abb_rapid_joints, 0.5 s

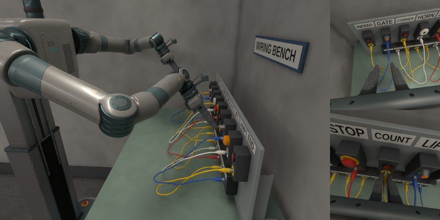R joints 65 12 -73 86 31 -84 66, 769 3 204, 59 1 -81, 2 -100 0, 13. L joints 59 71 -56 125 57 -76 52, 611 405 321, 57 0 -82, 1 -100 0, 34. Torso joints 860. Base. Camera 666 -795 607, -13 91 -38, 99 12 -3
T_ROB_R: MoveAbsJ [64.6,12.3,-73.0,85.8,31.0,-83.5,66.4], vmax, fine, tool0;
T_ROB_R: g_MoveTo 12.5;
T_ROB_L: MoveAbsJ [58.9,71.3,-55.9,124.7,57.3,-76.5,51.9], vmax, fine, tool0;
T_ROB_L: g_MoveTo 34.5;
Set_torso [859.9];
Set_base [0.0,0.0,0.0];

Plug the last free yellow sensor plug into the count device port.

T_ROB_R: MoveAbsJ [64.8,13.1,-72.8,87.7,31.5,-84.8,66.7], vmax, fine, tool0;
T_ROB_R: g_MoveTo 34.5;
Set_base [-0.4,0.0,0.0];
